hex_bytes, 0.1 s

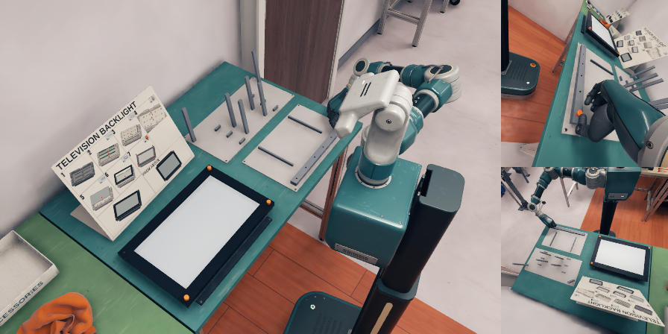R 320 1175 1202, -6 100 -5, -77 -8 -63, 10, tips 17 29 107, 18 65 108, 6 43 74, -10 41 66, -22 39 60. Base. Camera 1205, -1 76 65, 100 1 0

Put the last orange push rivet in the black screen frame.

80080A83D800800800E47800800800800800800800800800800800800800800800800800800
